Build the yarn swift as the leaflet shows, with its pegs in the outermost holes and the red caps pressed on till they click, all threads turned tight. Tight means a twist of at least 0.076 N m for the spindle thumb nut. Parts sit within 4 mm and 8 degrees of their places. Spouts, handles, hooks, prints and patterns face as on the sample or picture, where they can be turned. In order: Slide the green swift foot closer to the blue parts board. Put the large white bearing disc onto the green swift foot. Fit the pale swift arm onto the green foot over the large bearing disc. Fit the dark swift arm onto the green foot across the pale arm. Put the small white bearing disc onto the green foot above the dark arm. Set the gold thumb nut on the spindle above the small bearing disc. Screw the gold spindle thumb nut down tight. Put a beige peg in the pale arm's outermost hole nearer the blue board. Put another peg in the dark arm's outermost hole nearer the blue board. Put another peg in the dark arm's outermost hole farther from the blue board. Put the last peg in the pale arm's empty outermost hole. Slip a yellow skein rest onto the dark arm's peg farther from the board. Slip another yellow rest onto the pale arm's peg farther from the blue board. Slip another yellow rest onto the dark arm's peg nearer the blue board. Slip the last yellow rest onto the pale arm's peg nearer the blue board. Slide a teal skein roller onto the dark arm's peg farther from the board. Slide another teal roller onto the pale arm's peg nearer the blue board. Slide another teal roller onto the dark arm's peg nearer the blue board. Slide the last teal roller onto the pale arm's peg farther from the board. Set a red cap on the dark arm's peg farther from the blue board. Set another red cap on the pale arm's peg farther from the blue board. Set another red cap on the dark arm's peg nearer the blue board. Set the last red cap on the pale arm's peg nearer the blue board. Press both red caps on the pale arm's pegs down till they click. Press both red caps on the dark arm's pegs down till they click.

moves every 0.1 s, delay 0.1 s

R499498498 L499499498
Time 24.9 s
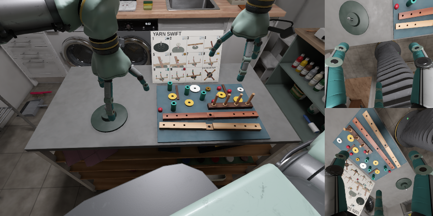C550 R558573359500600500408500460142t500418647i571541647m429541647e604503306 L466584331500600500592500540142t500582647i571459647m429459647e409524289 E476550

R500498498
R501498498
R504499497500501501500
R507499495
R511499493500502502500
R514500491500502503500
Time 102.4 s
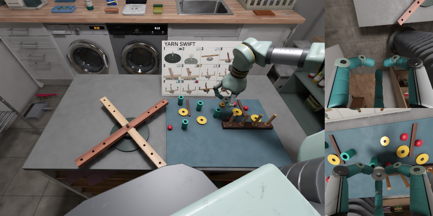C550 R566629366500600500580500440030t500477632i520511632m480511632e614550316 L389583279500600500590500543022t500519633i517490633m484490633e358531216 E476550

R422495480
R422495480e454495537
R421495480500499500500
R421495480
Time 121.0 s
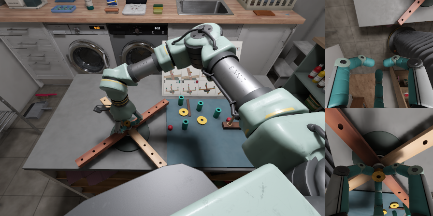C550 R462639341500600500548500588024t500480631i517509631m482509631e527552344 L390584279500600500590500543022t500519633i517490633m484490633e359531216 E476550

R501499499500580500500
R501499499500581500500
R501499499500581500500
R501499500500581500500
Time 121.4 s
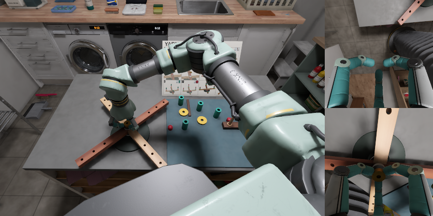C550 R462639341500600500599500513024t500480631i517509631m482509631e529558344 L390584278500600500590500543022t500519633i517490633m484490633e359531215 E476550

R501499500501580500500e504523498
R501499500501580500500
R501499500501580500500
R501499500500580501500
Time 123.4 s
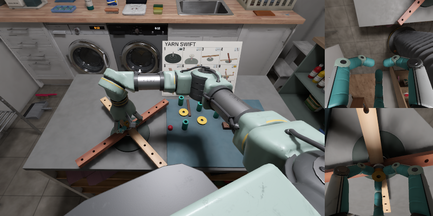C550 R461639341500600500400500497024t500480631i518509631m482508631e532582340 L390584279500600500590500543022t500519633i517490633m484490633e359531216 E476550

Rt500505498i493496497m506496497
Rt500502499i498499499m502499499
Rt500499500i501500500m499500500
Rt500498500i502501500m499501500
Rt500497500i503501500m498501500
Rt500496500i504502500m497502500
Rt500490502i510507504m489507504
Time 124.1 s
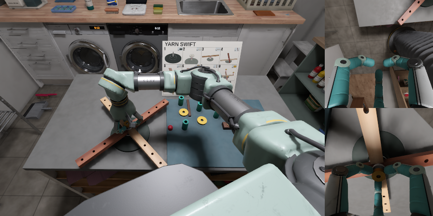C550 R461639341500600500400500496031t500476632i521510632m479510632e532582340 L390584278500600500590500543022t500519633i517490633m484490633e359531215 E476550

Rt500488509i516511514m483511514
Rt500480514i514509512m486510512
R502498500i512507509m489508509
hold
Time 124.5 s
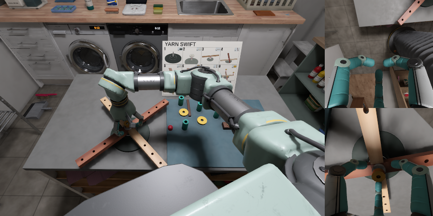C550 R461639341500600500400500496068t500458644i536521644m464520644e532582340 L390584278500600500590500543022t500519633i517490633m484490633e359531215 E476550

Ri504503502m496503502
Rt500499500i503502501m497502501
Ri503502501m497502501
R501500499501499500500i503502501
R501496499501493500500
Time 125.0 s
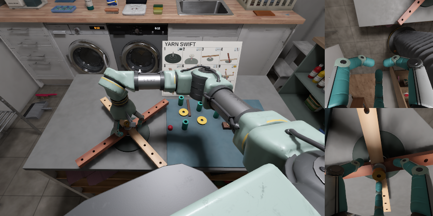C550 R462639341500600500400500496077t500453647i540523647m460523647e532581340 L390584279500600500590500543022t500519633i517490633m484490633e359531216 E476550

R501492499500485500500i503502500m497501500
R501487499500478500500m498501500
R501485500500474500500i501500500m501500500
R502488499500469500500i499499500m502499500
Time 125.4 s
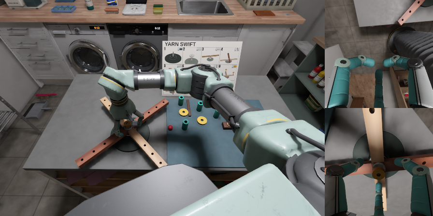C550 R461637341500600500402500482081t500453647i543525647m457525647e532578341 L390584278500600500590500543022t500519633i517490633m484490633e359531215 E476550

R502492499500462500500i498499500
R502496499500451500500
R501498500500441500500
R501499500500433500500
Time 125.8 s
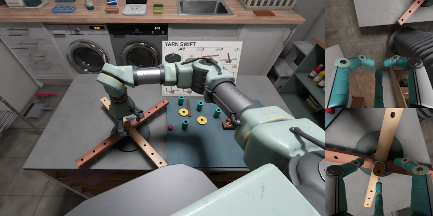C550 R462635341500600500417500445079t500453647i541524647m459524647e532573342 L390584278500600500590500543022t500519633i517490633m484490633e359531215 E476550

R501498500500429500500
R502498499500428500500
R502498499500428500500
R502499499500428500500
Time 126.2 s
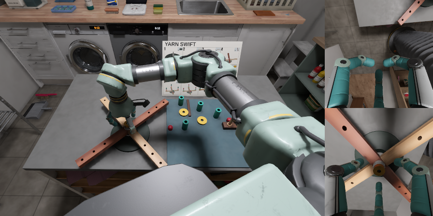C550 R461635341500600500474500403079t500453647i541524647m459524647e532567343 L390584278500600500590500543022t500519633i517490633m484490633e359531215 E476550

R502499499500427500500
R501499499500427500500
R501498500500427500500
R501499499500427500500
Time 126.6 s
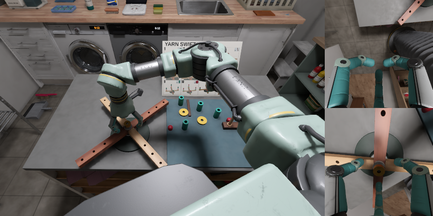C550 R462635341500600500547500412079t500453647i541524647m459524647e531561344 L390584278500600500590500543022t500519633i517490633m484490633e359531215 E476550

R501498500500428500500
R502499499500435500500
R503498498500446500500
R510499493500464500500
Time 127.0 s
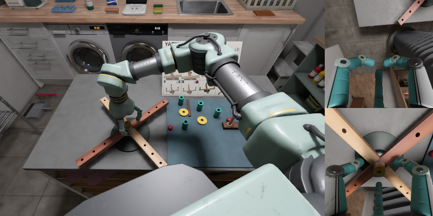C550 R461635341500600500591500458079t500453647i541524647m459524647e530557344 L390584278500600500590500543022t500519633i517490633m484490633e359531215 E476550

R517499488500480500500
R521499492
R521499501500497500500
R519499512
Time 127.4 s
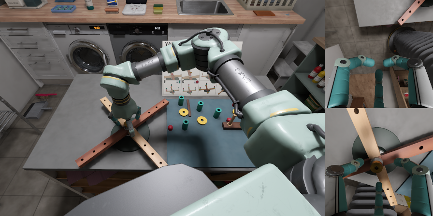C550 R465635338500600500599500489079t500453647i541524647m459524647e532555345 L390584278500600500590500543022t500519633i517490633m484490633e359531215 E476550

R516499517
R511499514
hold
Rt500502500
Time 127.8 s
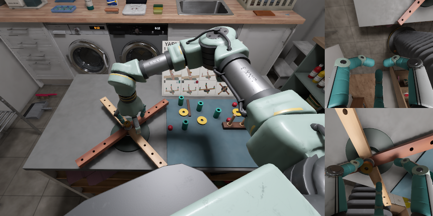C550 R469635342500600500599500489080t500451647i541524647m459524647e537555345 L390584278500600500590500543022t500519633i517490633m484490633e359531215 E476550

hold
Rt500503500
hold
hold
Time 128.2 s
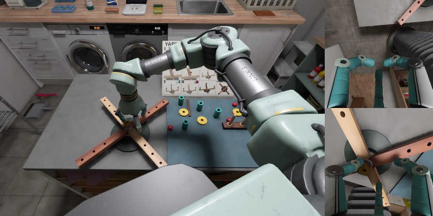C550 R470635343500600500599500489079t500452647i541524647m459524647e537555345 L390584278500600500590500543022t500519633i517490633m484490633e359531215 E476550

hold
Rt500503500
R506498500
R512499502
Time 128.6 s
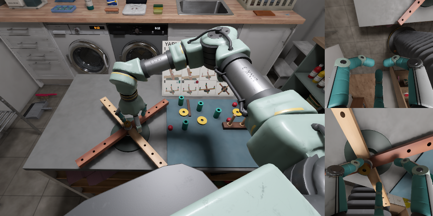C550 R470635343500600500599500489079t500452647i541524647m459524647e537555345 L390584278500600500590500543022t500519633i517490633m484490633e359531215 E476550

R519499501
R523499497t500504499
R522499489
R518499481
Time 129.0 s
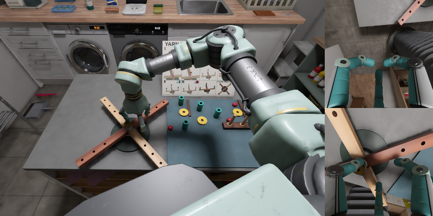C550 R475635344500600501599500489079t500452647i541524647m459524647e541554345 L390584278500600500590500543022t500519633i517490633m484490633e359531215 E476550

R510499476
R500499474t500499500
R491499478t500497501
R484500483t500496501
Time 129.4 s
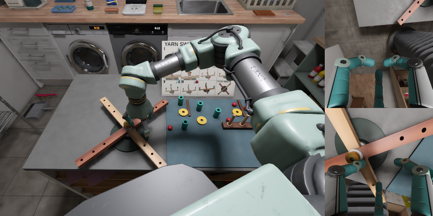C550 R477635337500600500599500489075t500458646i541524647m459524647e543554346 L390584278500600500590500543022t500519633i517490633m484490633e358531215 E476550

R480500491t500495501
R478499500t500493501
R480499509t500492501
R484499517t500492500
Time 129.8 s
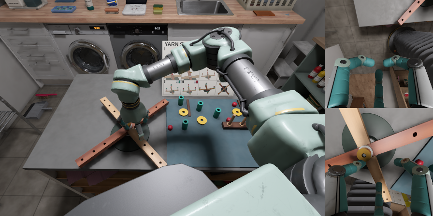C550 R472635335501600500599499490076t500456647i541524647m459524647e539555346 L390584279500600500590500543022t500519633i517490633m484490633e358531216 E476550

R492499522
R501499523
R510499520t500501500
R517498515t500503500
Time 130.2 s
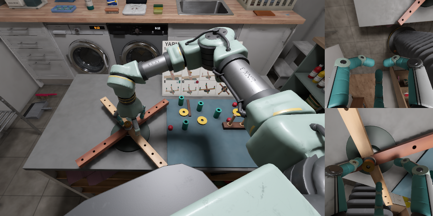C550 R469635341500600500599500489081t500449646i541524647m459524647e536555345 L390584279500600500590500543022t500519633i517490633m484490633e359531215 E476550

R522499507
R524499499t500504500
R522499490t500505500
R518499482
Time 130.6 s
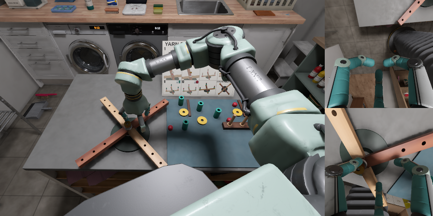C550 R475635344500600501599500488081t500450647i541524647m459524647e543554345 L390584278500600500590500543022t500519633i517490633m484490633e359531215 E476550

R510499475t500505500
R501499472
R491499475
R483500482t500497500
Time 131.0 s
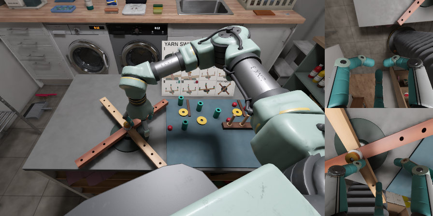C550 R477635337500600500599500489076t500458646i541524647m459524647e543555346 L390584278500600500590500543022t500519633i517490633m484490633e358531215 E476550

R479500491t500496500
R477500500t500494501
R480499509t500493501
R485499517t500492501
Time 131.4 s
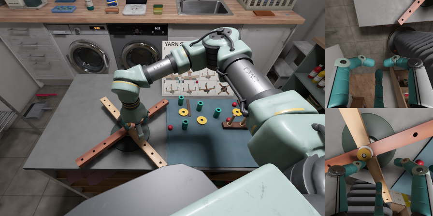C550 R472636335501600500599499490076t500457646i541524647m459524647e539555346 L390584279500600500590500543022t500519633i517490633m484490633e359531216 E476550

R493499522
R501499523
R510499520
R517499514t500502500
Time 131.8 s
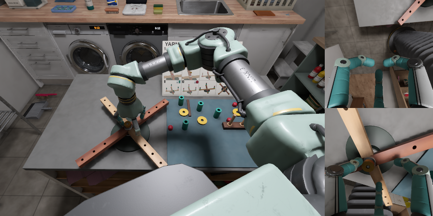C550 R469636341500600500599500489081t500450647i541524647m459524647e536555345 L390584279500600500590500543022t500519633i517490633m484490633e359531215 E476550

R522499507t500503500
R523499499t500504499
R522499490t500505499
R518499482
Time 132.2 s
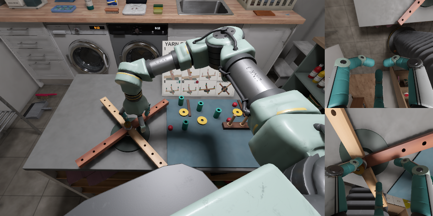C550 R474636344500600501599500489081t500449647i541524647m459524647e541555345 L390584278500600500590500543022t500519633i517490633m484490633e359531215 E476550

R510499475t500505500
R501498472t500502500
R491498475
R483499482t500497500
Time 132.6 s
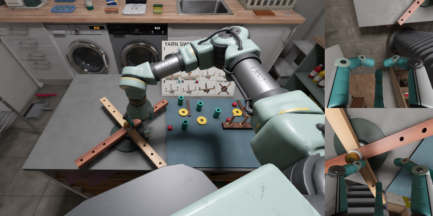C550 R477636338500600500599500489076t500457646i541524647m459524647e544555346 L390584278500600500590500543022t500519633i517490633m484490633e358531215 E476550

R479500491t500495500
R477499500
R479499509t500491501
R482498517t500487502
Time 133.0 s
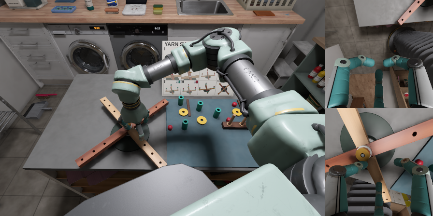C550 R472636335501600499599499490071t500465644i541524647m459524647e537556346 L389584279500600500590500543022t500519633i517490633m484490633e358531216 E476550

R484498523t500482503
R485498527t500479503
R487499523t500480502
R491499518t500479501
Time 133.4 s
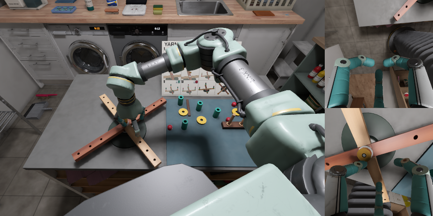C550 R468636341501600499600499490075t500459646i541524647m459524647e534555346 L389584279500600500590500543022t500519633i517490633m484490633e358531217 E476550

Rt500480500
Rt500482500
Rt500484499
R498499503
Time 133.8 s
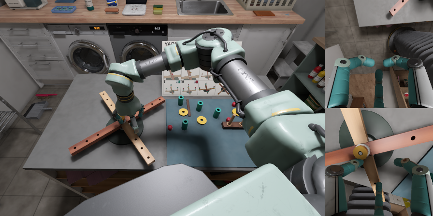C550 R467636343500600499600499490080t500451647i541524647m459524647e534555345 L389584279500600500590500543022t500519633i517490633m484490633e358531216 E476550

hold
R492499500t500504498i493496494m507496493
R483499496t500510494i490494490m510494489
R479498493t500511493i489494487m511493487
Rt500511491i490494491m510494492
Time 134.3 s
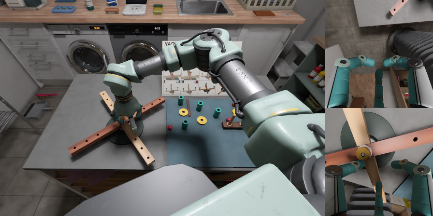C550 R464636342500600500599500490061t500459642i532519639m468519639e532556345 L389584279500600500590500543022t500519633i517490633m484490633e358531216 E476550

R493499494t500512492i492495495m504498496
Ri497498498m503498498
R502501499t500506497i497498499m503498499
R502502499t500502501i499499500m501499500
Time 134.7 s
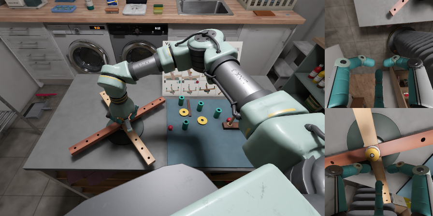C550 R462636341500600500599500489040t500472633i524514632m475514632e529556344 L390584278500600500590500543022t500519633i517490633m484490633e359531215 E476550

R501504500t500495503i495497498m505497498
R501505500t500498501i499500500m502499500
R501505499t500503498
R501505499
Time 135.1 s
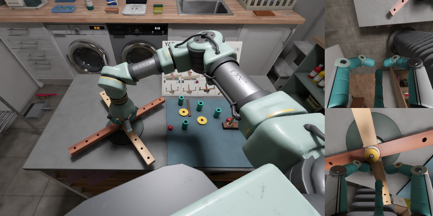C550 R461637341500600500599500489037t500470635i521512632m478512632e529557344 L390584278500600500590500543022t500519633i517490633m484490633e359531215 E476550

R501505499
R502505499
R502504499
R502503499
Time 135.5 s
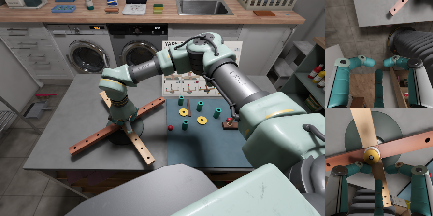C550 R461639341500600500599500489035t500474633i522513632m478513632e528558344 L390584278500600500590500543022t500519633i517490633m484490633e359531215 E476550

hold
hold
hold
R501499499
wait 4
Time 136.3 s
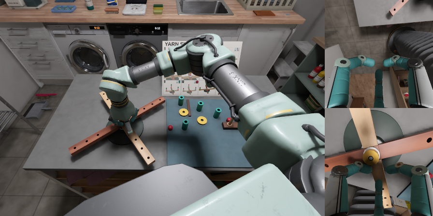C550 R461640341500600500599500489035t500474633i522513632m478513632e528559344 L390584278500600500590500543022t500519633i517490633m484490633e359531215 E476550

R502499500
R503499500
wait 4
Rt500504500i496498501m504498501
hold
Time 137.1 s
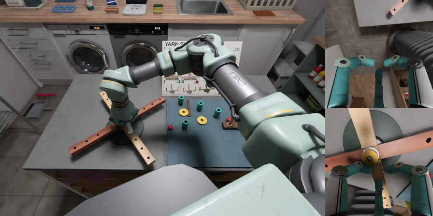C550 R462640341500600500599500489035t500474633i522513632m478513632e529559344 L390584278500600500590500543022t500519633i517490633m484490633e359531215 E476550

Rt500504500i496497500m504498500
Rt500503500i495497500m505497500
Rt500503500i495497500m505497500
Rt500504500i495497500m505497500
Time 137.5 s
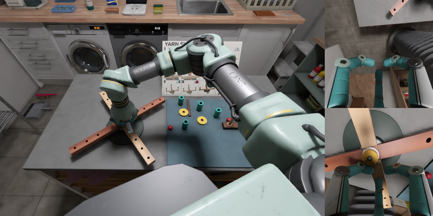C550 R462640341500600500599500489025t500479633i517510633m482510633e529559344 L390584278500600500590500543022t500519633i517490633m484490633e359531215 E476550

Rt500504500i495497500m505497500
Rt500504500i495497500m505497500
Rt500505500i495497500m505497500
Rt500505499i495497499m505497499
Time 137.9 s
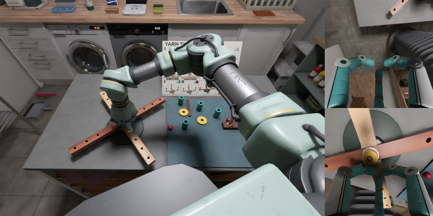C550 R462640341500600500599500489013t500484633i511507633m489507633e529559344 L390584278500600500590500543022t500519633i517490633m484490633e359531215 E476550

Rt500505499i495497499m505497499
Rt500505500i495497500m505497500
Rt500505500m504498500
Rt500505500
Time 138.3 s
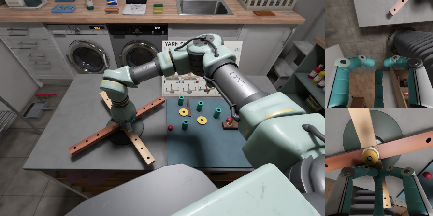C550 R462640341500600500599500489001t500490633i507504633m493503633e529559344 L390584278500600500590500543022t500519633i517490633m484490633e359531215 E476550

R501499499500504500500t500501499i497499498m503499498
R501499499500511500500t500503498i494497496m506497496
R501500499500521500500
R501499499500531501500t500503498
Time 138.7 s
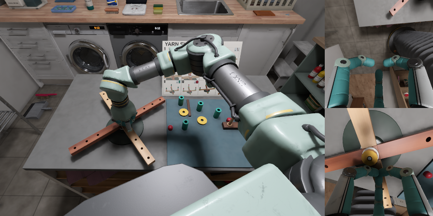C550 R462640341500600500599500486000t500492633i506504634m493503634e529559344 L390584278500600500590500543022t500519633i517490633m484490633e359531215 E476550

R502499500501544501500
R501499500501557501500
R502499502501568500500
R504500506500575500500
